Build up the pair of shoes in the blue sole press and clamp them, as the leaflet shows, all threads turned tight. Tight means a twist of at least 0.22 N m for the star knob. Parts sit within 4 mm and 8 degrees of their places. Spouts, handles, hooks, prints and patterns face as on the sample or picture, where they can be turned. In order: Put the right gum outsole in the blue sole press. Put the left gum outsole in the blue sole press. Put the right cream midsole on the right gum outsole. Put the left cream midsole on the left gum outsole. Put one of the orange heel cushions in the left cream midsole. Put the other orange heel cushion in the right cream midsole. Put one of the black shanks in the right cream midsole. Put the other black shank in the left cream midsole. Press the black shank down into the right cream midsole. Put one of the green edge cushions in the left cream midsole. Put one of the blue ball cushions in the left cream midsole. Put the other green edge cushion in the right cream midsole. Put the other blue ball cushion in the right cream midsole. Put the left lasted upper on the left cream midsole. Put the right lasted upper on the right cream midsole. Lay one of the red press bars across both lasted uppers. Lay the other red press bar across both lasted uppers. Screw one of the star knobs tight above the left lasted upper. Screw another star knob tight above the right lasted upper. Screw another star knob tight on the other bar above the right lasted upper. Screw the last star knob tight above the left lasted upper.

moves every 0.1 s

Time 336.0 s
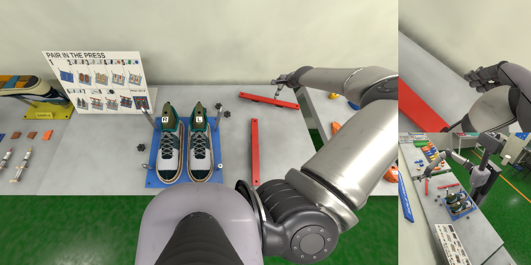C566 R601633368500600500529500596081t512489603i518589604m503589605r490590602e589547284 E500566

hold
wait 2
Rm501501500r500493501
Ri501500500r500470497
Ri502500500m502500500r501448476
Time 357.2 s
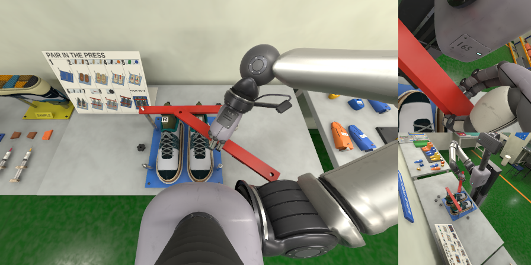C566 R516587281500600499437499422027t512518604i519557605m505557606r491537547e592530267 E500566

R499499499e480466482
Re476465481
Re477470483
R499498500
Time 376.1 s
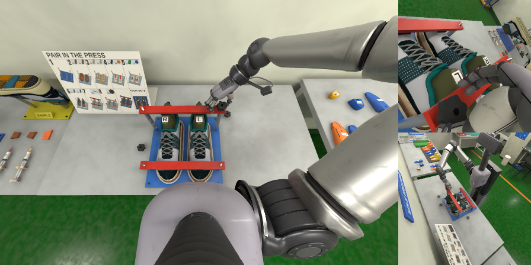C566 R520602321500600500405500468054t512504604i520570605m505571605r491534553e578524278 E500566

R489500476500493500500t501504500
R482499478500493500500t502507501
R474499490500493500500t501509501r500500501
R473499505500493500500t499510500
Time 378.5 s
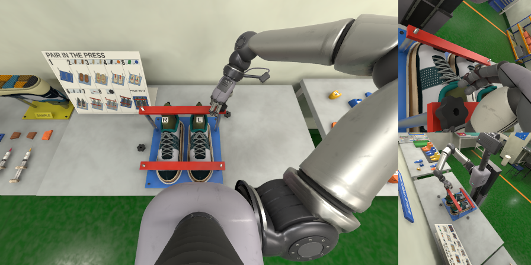C566 R522602318500600500434500425055t505503604i520571605m505571605r491534555e574528284 E500566

R492499471500492500500t507500501
R480499479500492500500t507505501
R473499493500492500500t504508501
R473500506500493500500t499510500
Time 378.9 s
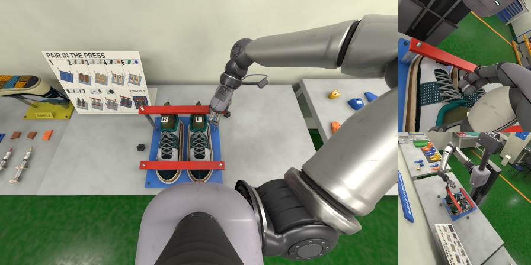C566 R518602311500600500441500420058t521500604i520571605m505571605r491534555e572525284 E500566

R480500520500493500500t494509500
R491501528500492500500t492504500
R508502529500492500500t490497500
R522502522500492500500t489491500
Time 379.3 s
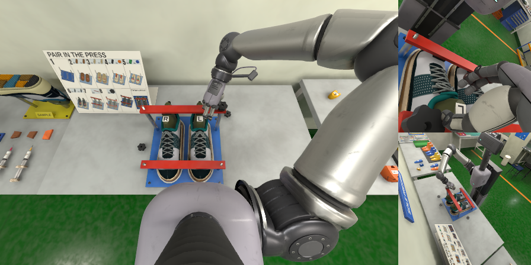C566 R515602318501600500448500415038t514520603i520571605m505571605r491534555e568528290 E500566

R531502508500492500500t493486500
R532501492500492500500t499486501
R522500478500492500500t505490501
R509499471500493500500t508497501
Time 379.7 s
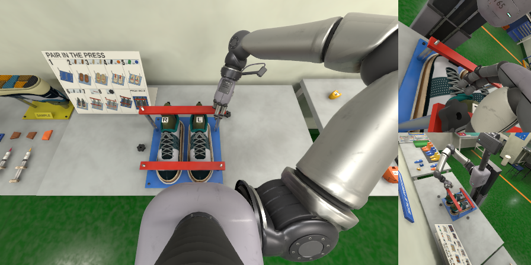C566 R523603317500600500456500410057t504501603i520571605m505571605r491534555e571528287 E500566

R492499472500493500500t508502501
R480500478500493500500t506506501
R473500492500493500500t502508500
R472500507500492500500t496510500
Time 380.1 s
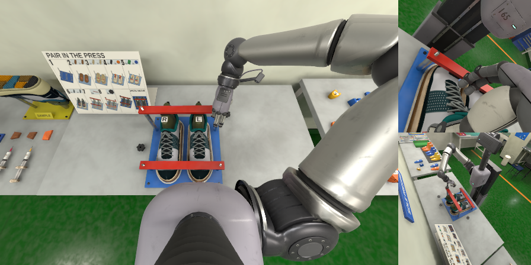C566 R520603310501600500463500407056t522502604i520571605m505571605r491534555e570526286 E500566

R480500521500492500500t491508500
R491501529500492500500t489501500
R509502529500492500500t490494500
R523502522500492500500t494490501
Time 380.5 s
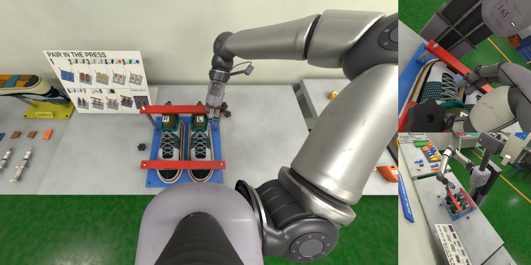C566 R517602317501600500471500404041t510517603i520571605m505571605r491534555e566529291 E500566

R531501507500492500500t498488501
R531500494500494500500t503490501
R524500491500498500500t507495500
R516500496500503500500t508500501
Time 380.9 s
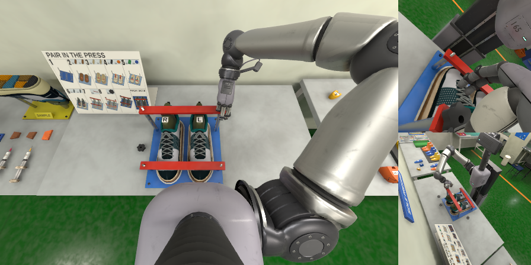C566 R526603318500600500479500402057t507501604i520571605m505571605r491534555e569529289 E500566

R504500505500505500500t507504501
R494499512t503504500
R486499514t501504500
R483499511
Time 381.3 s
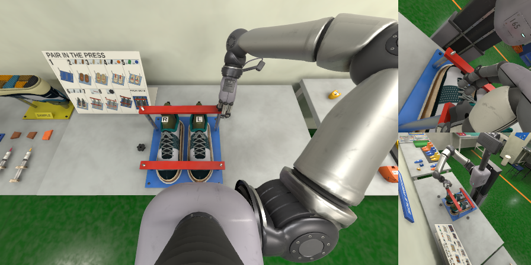C566 R526603321500600500475500403052t513506604i520571605m505571605r491534555e569530290 E500566

R487499506
hold
R497499500
hold
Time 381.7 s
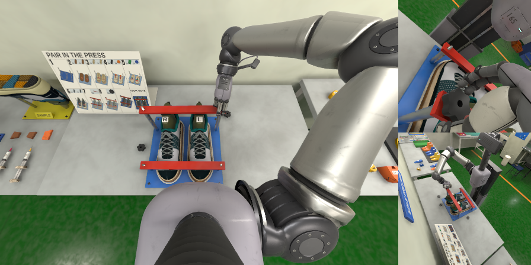C566 R523603322500600500474500403051t513507605i520571605m505571605r491534555e566531292 E500566

hold
Rt499505500i500495500m500495500
hold
Ri500495500m500495500
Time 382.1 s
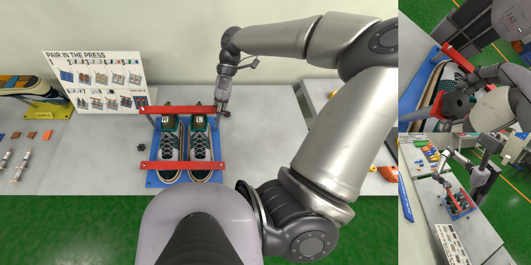C566 R523603323500600500474500403043t512511605i520566605m505567606r491534555e566531292 E500566

Rt500504500i500495500m501495500
Rt500504500i500495500m501495500
Rt500504500i500495500m500495500
Rt500504500i500495500m500494500
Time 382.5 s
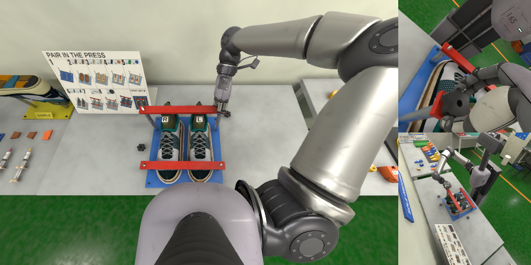C566 R523603322500600500475500403034t512515605i520561605m505562606r491534555e566531292 E500566

Rt500504500i500495500m500500499
Rt500501500i500499500m500498499
Rt501514497i499494498m499492497r500500499
Rt503528491i498487496m499485495r500500497
Rt504536485i498481494m499480492
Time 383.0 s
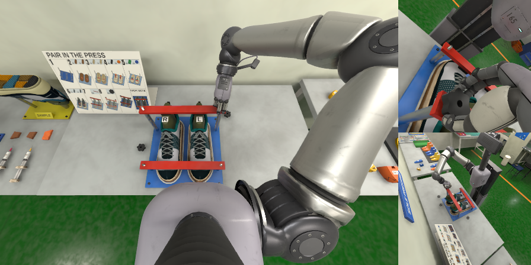C566 R523603322500600500475500403029t512518604i520559605m505561605r491534554e566531292 E500566

R499499500500509500500
R499499499500525500500t504535485i498480494m499480492r500500498
R499499499500540500500r500500498
R500499499500548500500t504532487i497483495m500481493r500500498
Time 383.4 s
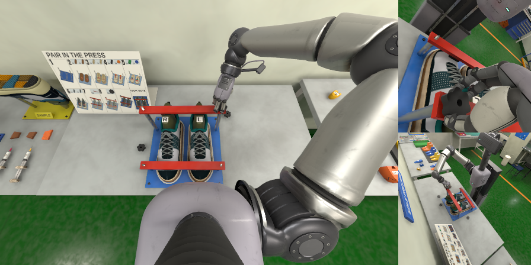C566 R523603322500600500447500415026t510519604i522558605m503559605r491534551e570530290 E500566

R500499499500551500500t506527491i496485496m501487496r500500498
R499499498500551500500t507525492i496486496m501488496r500501498
R499499498500551500500t508528490i496484495m500485495r500501498
R499499498500551500500t509532487i496482494m500484493r500501498e516483468
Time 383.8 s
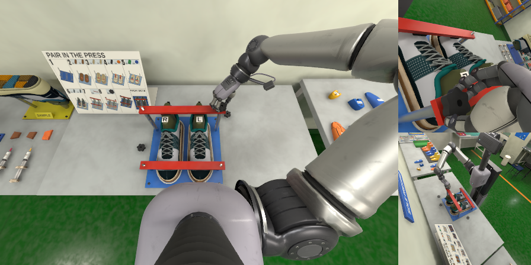C566 R523603322500600500408500460027t509519604i522558605m504559605r491535549e578527281 E500566

R499499498500552500500t509535484i496481493m500482492r500501498
R499499498500552500500t509535485i496480493
R499499498500552500500m501483493r500501499
R498499498501551500500t511535485
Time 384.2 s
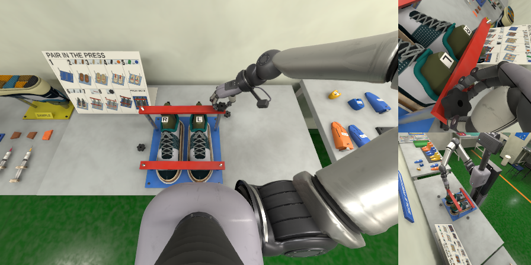C566 R522603322500600500402500519025t505520604i522557605m504559605r491536547e580520270 E500566

R499499499501542500500
R499498499501527500500t516535484
hold
Rt520535484i495482493m500482493
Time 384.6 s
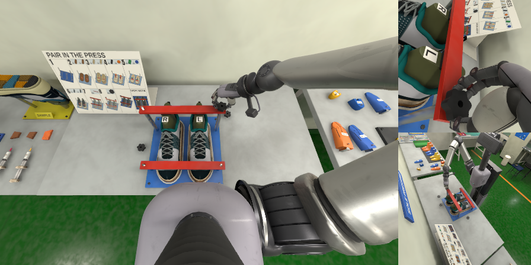C566 R523603322500600500412499548024t503521603i523556605m505559605r491536547e576514264 E500566

hold
Rt521535484i494481493
Rt512519495i497490497m499490497
Rt499500500i501499500m499500500
Rt499499500i501500500m499501500
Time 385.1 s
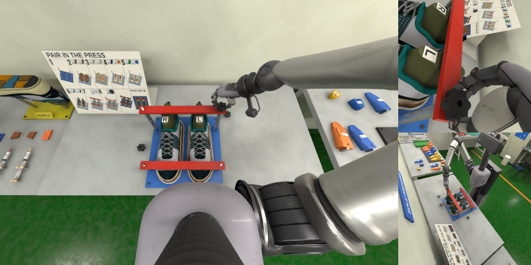C566 R523603322500600501412499548026t503520603i523558605m506559605r491536547e576514264 E500566

Rt500498500i500502500m500503500
R499498499t501497500i500503500m500503500
Rt504492500i500508500m500507500r500499502
Rt507484501i499516500m500515500r500498505
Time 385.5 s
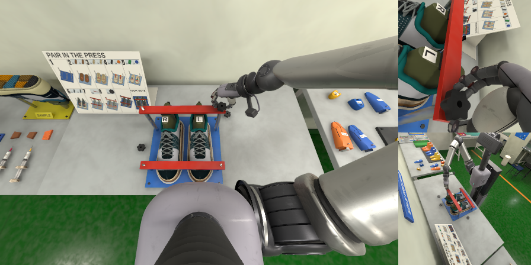C566 R523603322500600501412500548039t504513603i523564605m505566606r491536548e576513264 E500566

Rt507486501i498514500m500513500r500498506
R499494500t506492501i498509500m500507500r500499505
R499484500t504498500r500500504
R503480506500496500500i499501500
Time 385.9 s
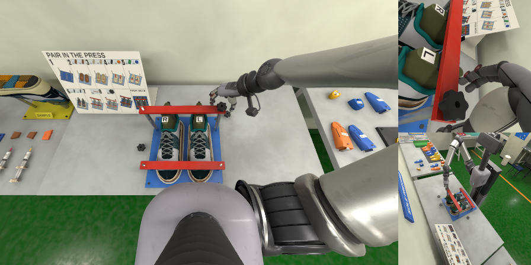C566 R523601322500600501412500548060t511503604i521576606m506576606r491534554e575513263 E500566

R510483516500490499500r500500502
R521498530499483499500t501500500i499500500
R531517543499478500500e516535539
R535538548499477500500
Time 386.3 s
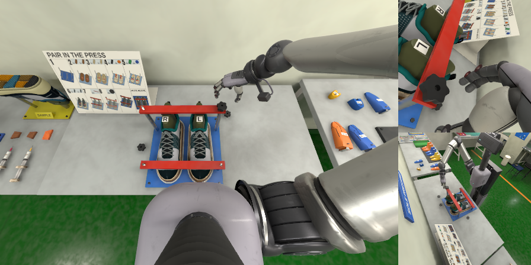C566 R529598331501600500406501533060t512503604i520576606m506576606r491534556e579518269 E500566

R533555545500479500500
R526566535500483500500
R518574525501487500500
R512575515501491500500
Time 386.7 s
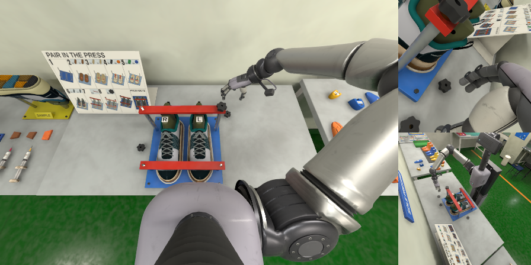C566 R539622345500600499400500510060t512503604i520576606m506576606r491534556e581541288 E500566

R507573508501494499500
R503557503
R501533501500498499500
R499512500
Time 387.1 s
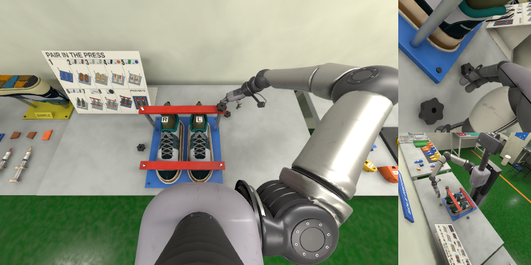C566 R541640346501600499400501506060t512503604i520576606m506576606r491534556e581550293 E500566

hold
hold
hold
R499513499501500501500t500506500i500496500m500495500
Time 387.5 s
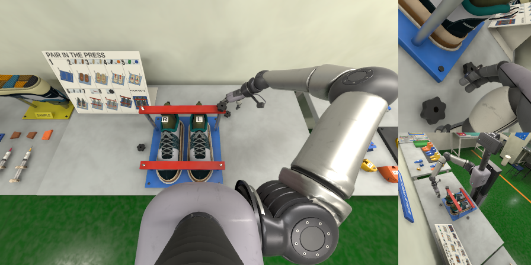C566 R541641346501600500400501505060t512503604i520576606m506575606r491534556e580551293 E500566

R498526499501499501500
R498534499t500506500i500496500m500495500
R498530500t500505500i500496500m500495500
R498523500t500505500i500496500m500495500
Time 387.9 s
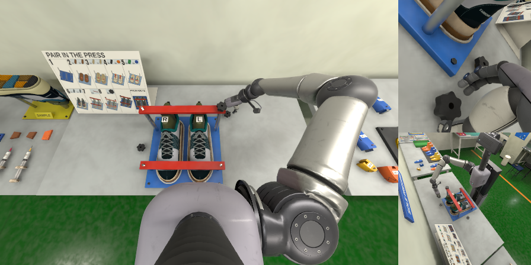C566 R540651346500600500400500504047t513510604i520570606m505569606r491534556e580557295 E500566

R499515499t500505500i500496500m500494500
R499509499t500504500i500496500m500494500
Rt500504500i500495500m500494500
Rt500504500i500495500m500494500
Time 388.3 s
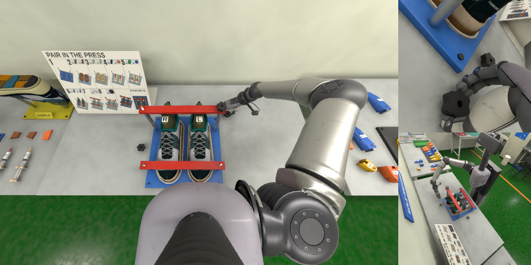C566 R540655346500600500400500504036t513515604i520565606m505562606r491534556e579561296 E500566

Ri500494500m500494500
Rt500499500i500494500m500499499
Ri500494500
Ri500494500
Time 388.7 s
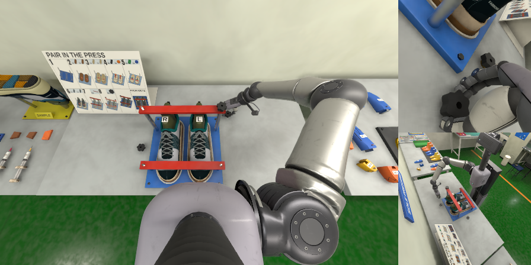C566 R540655346500600500400500504033t513514605i520559606m505560605r491534556e579561296 E500566

R499498499t500509499i500497499m500495499r500500499
R499490499t501517497i499495498m500492498r500500497
R499480499t502523495i499492497m499490497
R498465499
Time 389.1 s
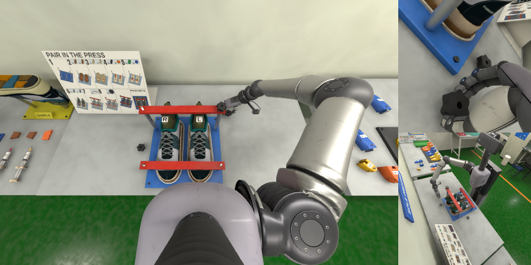C566 R540651346500600500400500504030t513516604i520559605m505558605r491534553e580559296 E500566

R495452498500499500500i499490498m499489497r500500498
R488437496500498500500r500500498
R480427494500496500500r500500498
R469424491500495500500
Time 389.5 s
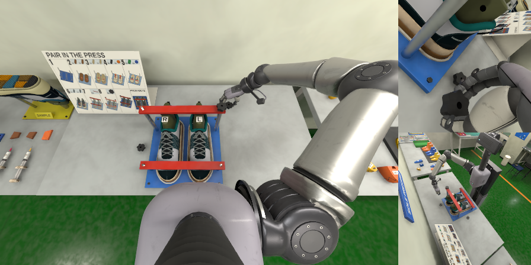C566 R536630345500600501400500502029t513516605i520558605m505558605r491534551e580546291 E500566

R460426488500495500500r500500498
R450433486499494500500
R442439484499494500500
R435447483500493500500r500501498e467466496
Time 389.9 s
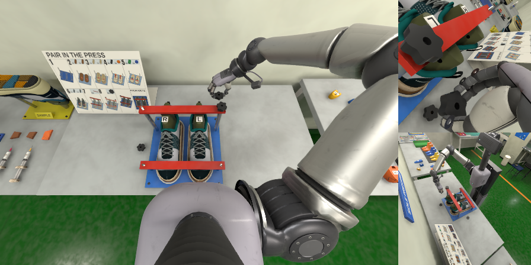C566 R519607341500600500400500495029t513516605i520558605m505558605r491534549e574531287 E500566

R430454481500493500500
R426462480500492500500
R423468480500492500500
R421475479500492501500r500501499
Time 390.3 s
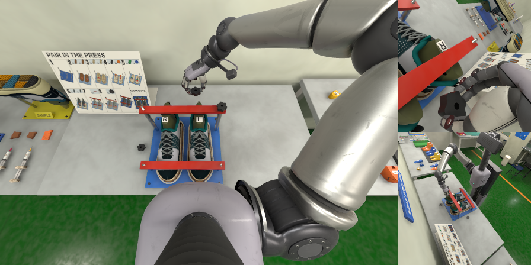C566 R494594335500600500401500486029t513516605i520558605m505558605r491535548e561522288 E500566

R419480479500492501500
R418487478500492501500
R418492478500491500500
R419500479500491500500
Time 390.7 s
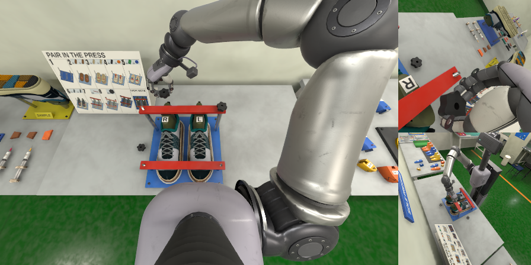C566 R466590328500600500403500476029t513516605i520558605m505558605r491536547e543521290 E500566

R425508480500491500500
R442517484500493501500
R462522489500495501500
R482518495
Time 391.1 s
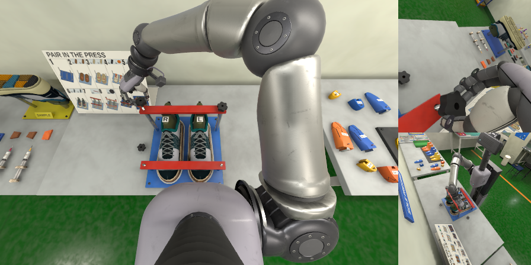C566 R448596323500600500405500468029t513516605i520558605m505558605r491536547e527526294 E500566

hold
hold
hold
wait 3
R501500500
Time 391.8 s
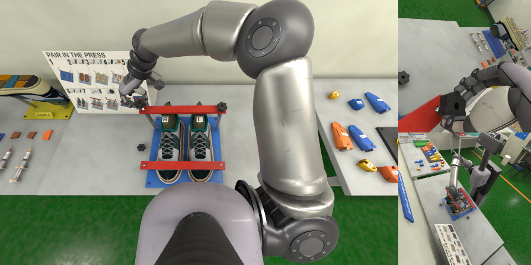C566 R447597323500600500405500467029t513516605i520558605m505558605r491536547e525528294 E500566

hold
hold
hold
R498500498503500504500
R497501497505500507500
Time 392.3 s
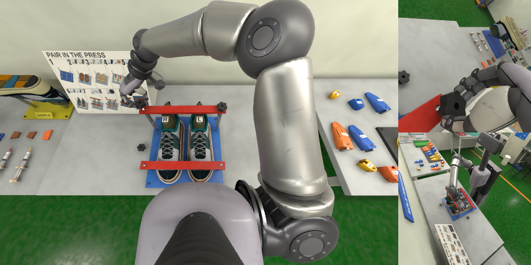C566 R447597323497600502405498467029t513516605i520558605m505558605r491536547e527528295 E500566

R497502497m500489496
R499503498
R499503500
R499504500
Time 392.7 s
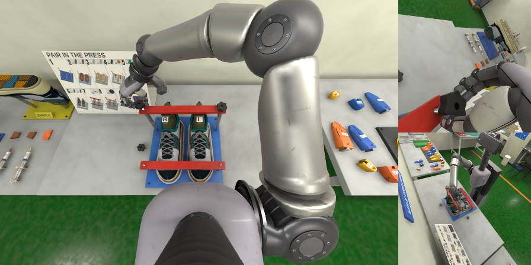C566 R446598323493600505406495467029t513516605i520558605m505558605r491536547e528528295 E500566

R499506499
R500507499
R500509499500499500500
R499511500
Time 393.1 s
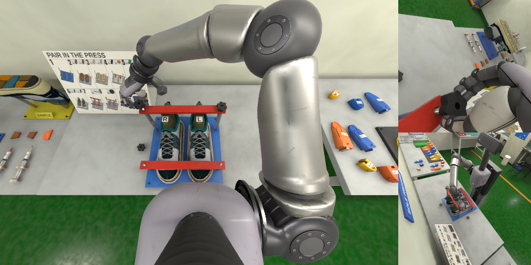C566 R446599323493600505406495467029t513516604i520558605m505558605r491536547e528529296 E500566

hold
hold
R500508500
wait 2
R500503500
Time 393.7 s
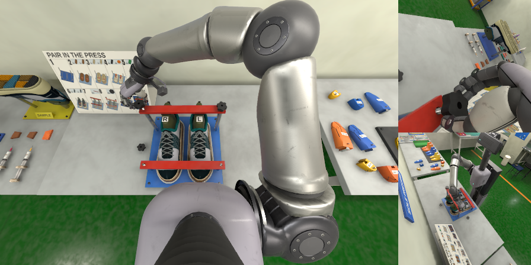C566 R445599324493600505406495467029t512516604i520558605m505558605r491536547e528529296 E500566

R500498500
R500495500
R500494500
R500494499
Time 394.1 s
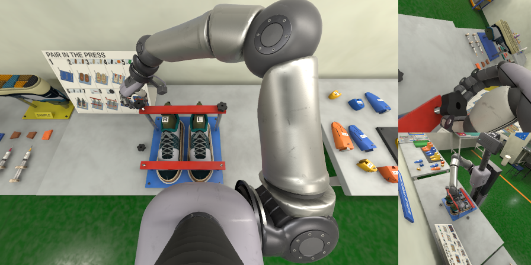C566 R446598323493600505406495467029t513516605i520558605m505558605r491536547e528528295 E500566

hold
R500498499
hold
hold
R501500499502500502500
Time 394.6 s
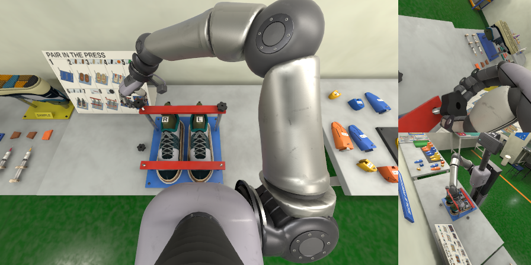C566 R446597323493600505406495467029t513516605i520558605m505558605r491536547e528528295 E500566

R503501498504500504500
R503502498504500504500
R502502499
R500503499
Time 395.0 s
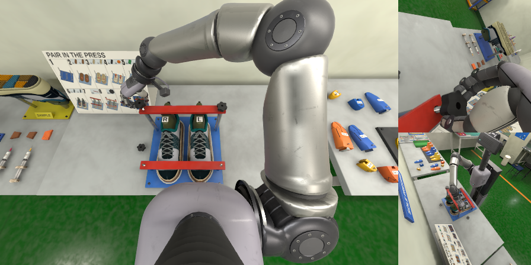C566 R447598323489599508406493466029t513516605i520558605m505558605r491536547e531527295 E500566

R499504499
R499505499
R500505499
R500505499
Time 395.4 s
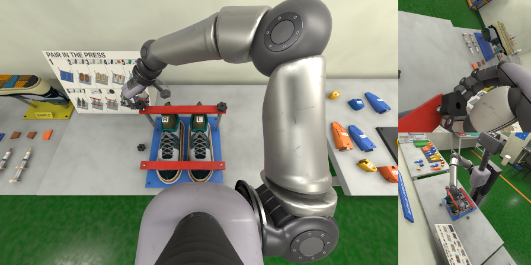C566 R447600323489599508406493467029t513516605i520558605m505558605r491536547e531528296 E500566

R500505499
R500504499
hold
hold
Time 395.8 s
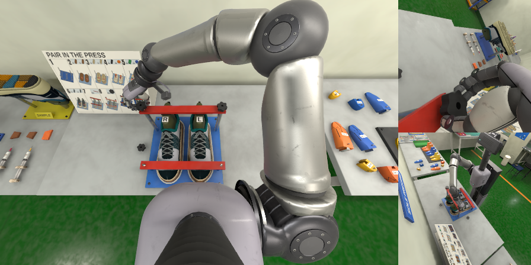C566 R447601323489599509406493466029t513516605i520558606m505558605r491536547e531529296 E500566

hold
R500500500500508500500t502530490i498485496m500484493
R500500500500516500500t503537486i497482494m500481491
R499500500500523500500t504538484i497480493m499479490
R499500500500524500500t504538484
